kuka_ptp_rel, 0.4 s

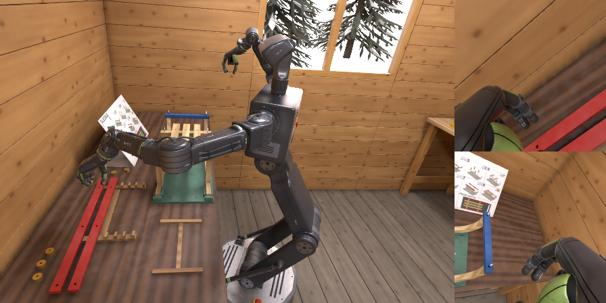R joints 83 77 -27 114 84 -114 38, 360 -403 479, 0 0 -100, 98 -18 0, 34, tips 15 22 125, 24 71 126, 6 72 126, -10 40 66, -22 39 60. L joints 86 59 -96 80 59 -57 57, 601 427 181, 0 0 -100, -91 -41 0, 36, tips 15 -21 125, 24 -72 126, 7 -72 125, -10 -40 66, -22 -39 59. Torso joints 459. Base. Camera -120 1097 831, 26 -84 -48, -94 -33 7

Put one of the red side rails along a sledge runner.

R: PTP_REL {A1 0.30, A2 -0.21, A3 0.01, A4 -0.15, A5 -0.03, A6 -0.33, A7 -0.03}
R: GRIP(34.6)
L: PTP_REL {A1 -5.90, A2 -4.93, A3 -1.18, A4 -17.42, A5 4.88, A6 10.43, A7 -7.18}
L: GRIP(36.0)
SET_torso({t1 -1.2})
